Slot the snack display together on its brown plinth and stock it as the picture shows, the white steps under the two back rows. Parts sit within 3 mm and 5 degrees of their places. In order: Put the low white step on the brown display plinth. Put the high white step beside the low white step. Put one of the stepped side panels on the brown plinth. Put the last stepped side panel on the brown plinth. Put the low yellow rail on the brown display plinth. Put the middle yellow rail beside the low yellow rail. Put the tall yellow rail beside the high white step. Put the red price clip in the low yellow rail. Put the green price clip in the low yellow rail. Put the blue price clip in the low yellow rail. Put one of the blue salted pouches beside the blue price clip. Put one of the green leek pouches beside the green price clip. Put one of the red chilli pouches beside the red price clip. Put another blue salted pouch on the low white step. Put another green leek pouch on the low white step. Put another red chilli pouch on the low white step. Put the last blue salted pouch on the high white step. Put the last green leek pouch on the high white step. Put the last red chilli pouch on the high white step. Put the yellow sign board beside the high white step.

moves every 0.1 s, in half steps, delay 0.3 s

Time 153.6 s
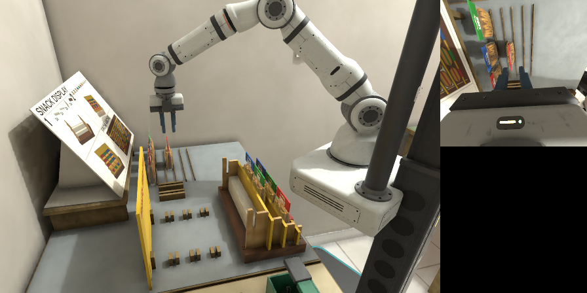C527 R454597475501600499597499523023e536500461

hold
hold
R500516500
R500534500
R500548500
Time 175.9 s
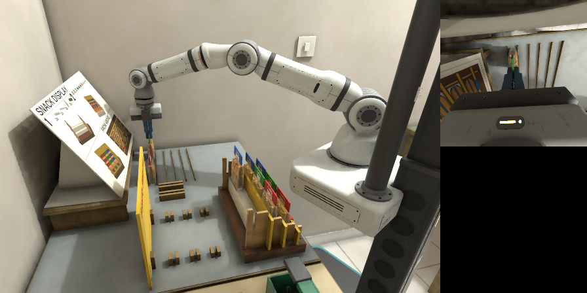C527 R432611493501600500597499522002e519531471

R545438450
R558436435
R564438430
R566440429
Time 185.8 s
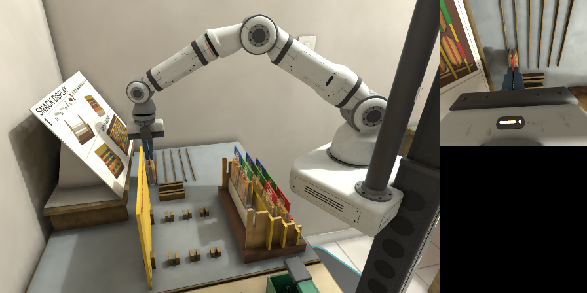C527 R442610452500600500597500522002e526512450

R557432448
R566434442
R568436439
R568436439
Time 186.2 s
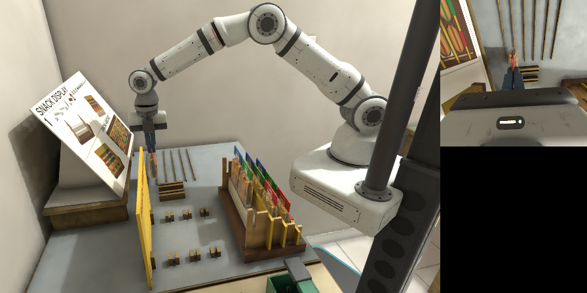C527 R448599446500600500597500522002e535500447

R568436439
R569436441
R568436439
R568436439
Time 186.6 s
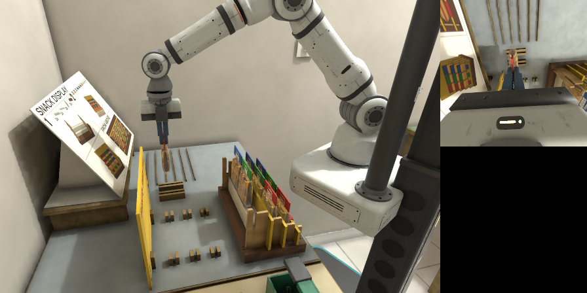C527 R462585434500600500597500522002e548487441

R568438439
R567438440
R567436440
R567436441
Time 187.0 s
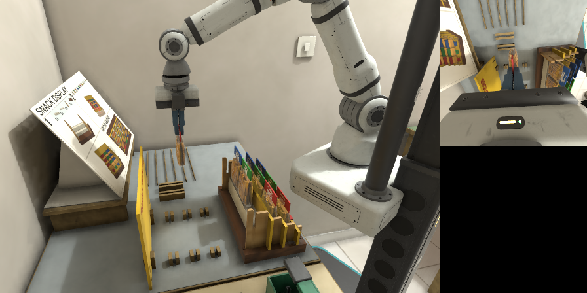C527 R477572421500600500597500522002e563478438

R569436441
R568438439
R568438439
R567436440
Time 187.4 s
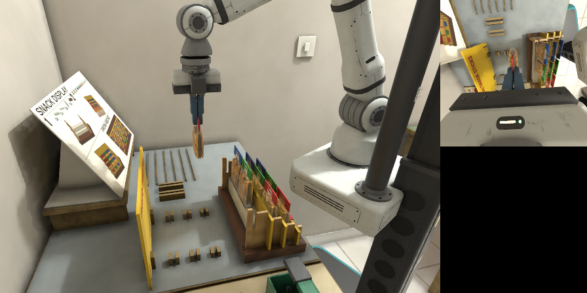C527 R491559409500600500597500522002e576472437

R567436441
R567442440
R568468439
R566504442
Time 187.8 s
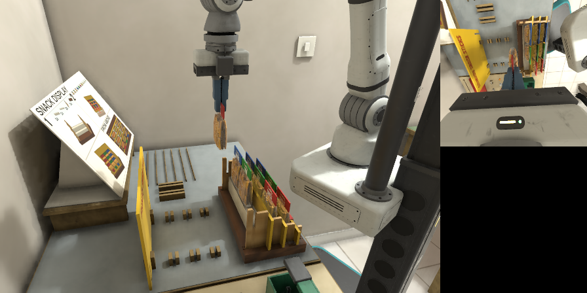C527 R505546396500600500597500522002e588469437

R550550456
R531586472
R515606484
R508608489
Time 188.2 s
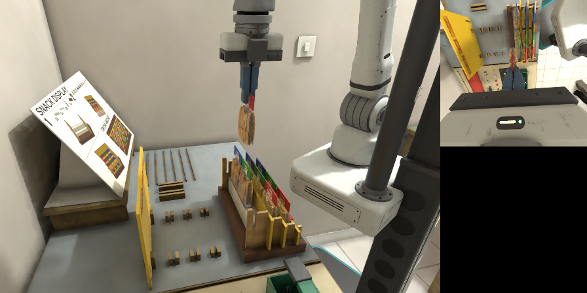C527 R519543384500600501597500522002e593468436

R506602495
R505594497
R502572499
R500548500
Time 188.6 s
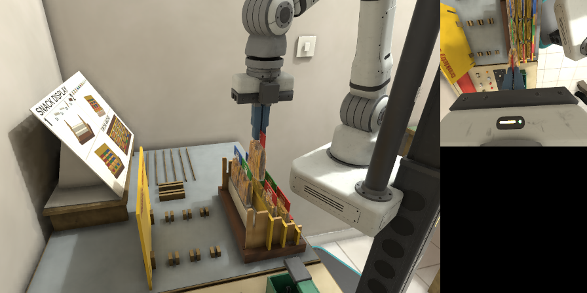C527 R522564381501600501597499522002e589469432

R500524500
hold
hold
hold
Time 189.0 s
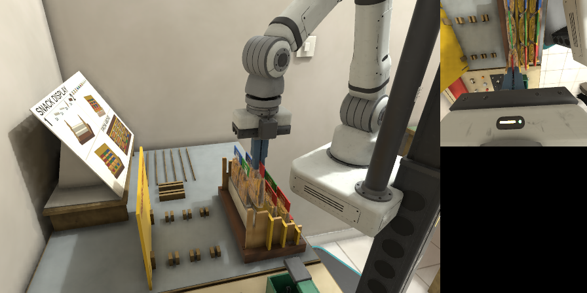C527 R522578381500600500597499522002e585471429

R500504500
R500510500
R500520500
R500526500
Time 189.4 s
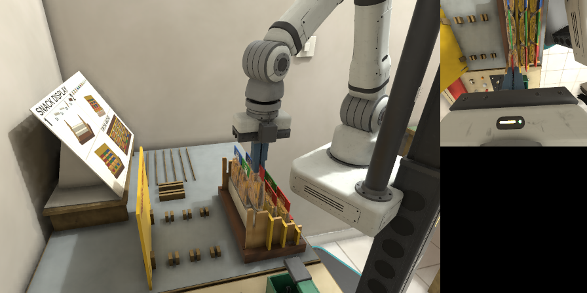C527 R522578381500600500597500522002e585471429

R500536500
R500542500
R500540500
R501530502
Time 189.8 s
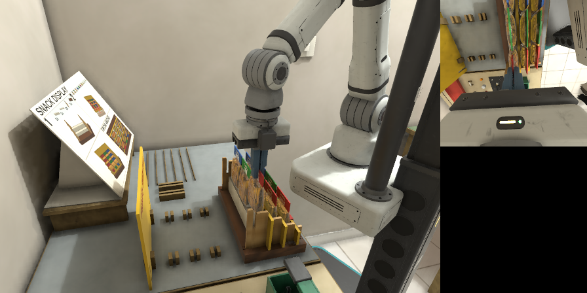C527 R522584381500600500597500522002e583472427

R501516502
hold
hold
R500500500500500500514
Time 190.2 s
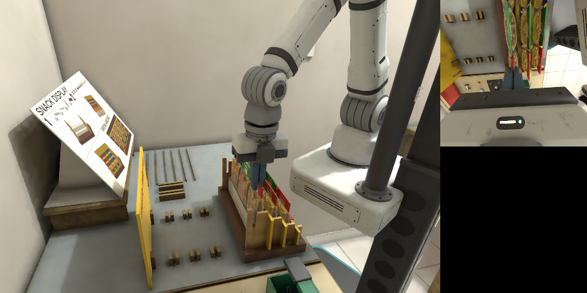C527 R522590381500600500597499522002e580473425

R500500500500500500511
hold
hold
hold
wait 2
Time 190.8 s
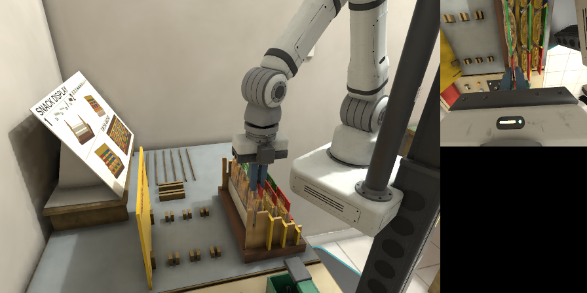C527 R522590381501600500597499522012e580473425

hold
R500482500
R495462498
R474450497
R448452494500500500503
R420460489
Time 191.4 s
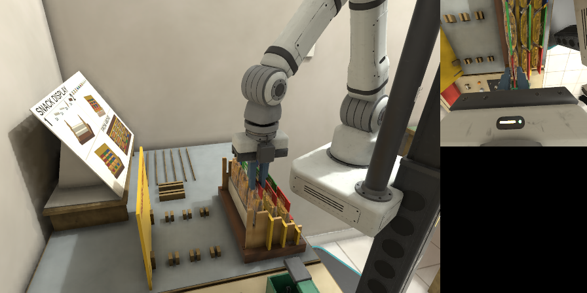C527 R522587381500600500597500522013e581473426

R405468485500498500506
R396474485
R394478486500500500500
R392478487
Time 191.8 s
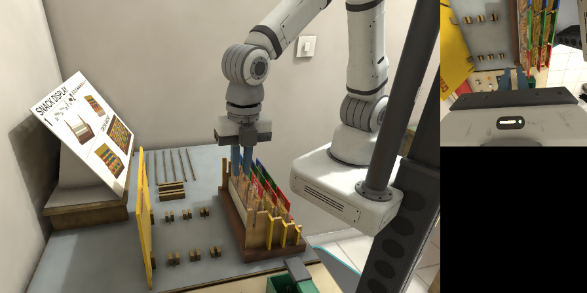C527 R507578379500600500597499523019e575475424

R393480484500500500506
R393482484
R393484484
R398488486
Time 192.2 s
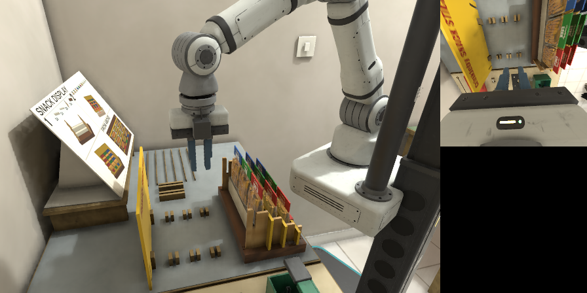C527 R488574376501600500597499523023e564481421

R408494488
R431502491
R455508493499500503504
R479506497
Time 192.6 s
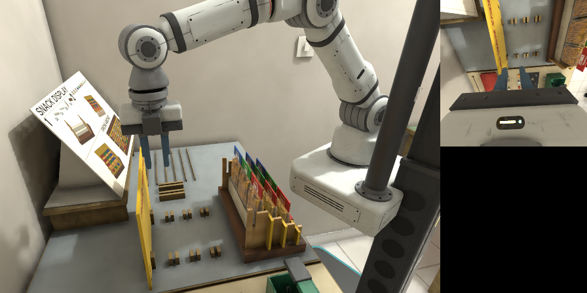C527 R464570373502600500597498523025e545498414

hold
R500500500500500500500
R502500499500500500497
hold
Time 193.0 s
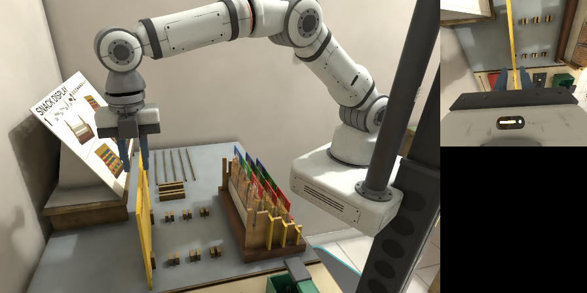C527 R458572372501600500597499523029e540504413

hold
R500518500
R500538500
R500552500
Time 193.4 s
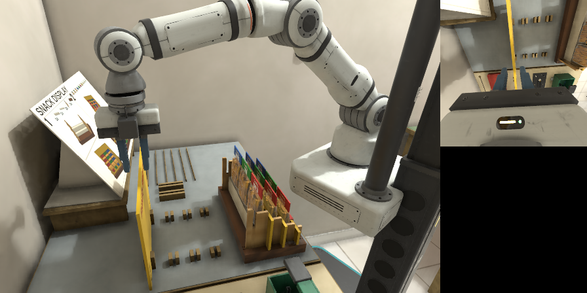C527 R458572372501600500597499523026e540504413

R500550500
R502544499
R502536499
R500520500
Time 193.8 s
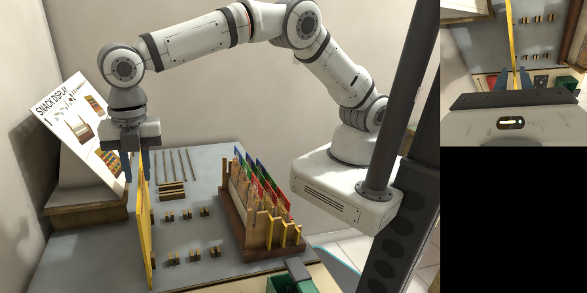C527 R458581372501600500597499523026e539505413

R501508502
hold
R500498500500500500474
hold
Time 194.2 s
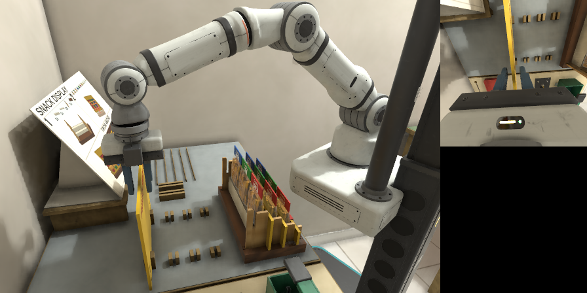C527 R458586372501600500597499523026e539506412

hold
hold
hold
hold
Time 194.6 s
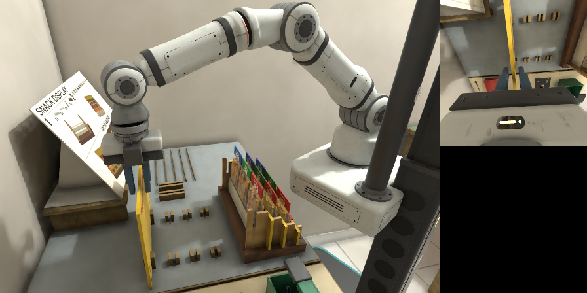C527 R458586372501600500597499523012e539506412

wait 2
R500482500
R500462500
R504442503
R512436506
